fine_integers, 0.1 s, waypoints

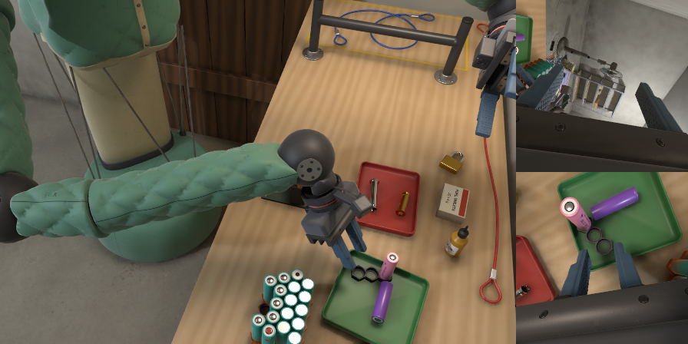R 900 159 59, 50 23 -83, 43 -90 1, 31. L 914 348 322, 63 -74 -25, 20 -16 97, 92. Camera 1182 -189 777, -56 31 -77, 48 88 0
90001,15898,5874,-28246,-6493,-8537,3069,91350,34847,32172,17222,6805,4609,9213

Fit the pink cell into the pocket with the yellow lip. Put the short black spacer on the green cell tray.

88817,15412,10474,-28281,-6438,-8517,3069,91371,34867,32142,17185,6788,4576,9213
